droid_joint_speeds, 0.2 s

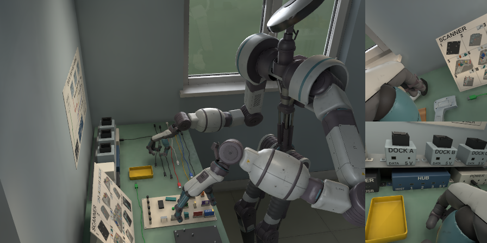R joints -16 18 17 117 12 -57 52, 452 -445 784, 29 27 -92, 67 -74 -1, 10, tips 24 37 133, 26 80 135, 9 54 93. L joints 42 57 -38 123 41 -81 48, 604 274 1052, 0 0 -100, -100 0 0, 119, tips 21 14 152, 30 -130 154, 6 -130 154. Torso joints 569. Base. Camera 1069 1058 1911, -40 -78 -49, -89 46 1

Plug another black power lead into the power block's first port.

[-0.13, 0.20, -0.33, 0.06, 0.36, 0.20, -0.40, 0.91, 0.000, 0.000, 0.000, 0.000, 0.000, 0.000, 0.000, 0.000, 0.000, 0.00, 0.00, 0.00, 0.00, 0.00, 0.00, 0.00, 0.00, 0.000, 0.000, 0.000, 0.000, 0.000, 0.000, 0.000, 0.000, 0.000, -0.001, 0.000, 0.000, 0.00]
